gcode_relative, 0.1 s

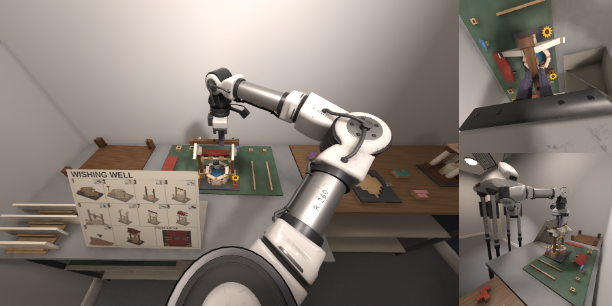R 721 46 254, -1 0 -100, -100 0 1, 14. Base. Camera 252 2 642, 72 2 -70, 3 -100 0

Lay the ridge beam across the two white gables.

G91 G1 X-0.1 Y0.5 Z0.0 A0.0 B0.0 C0.0 S24.9
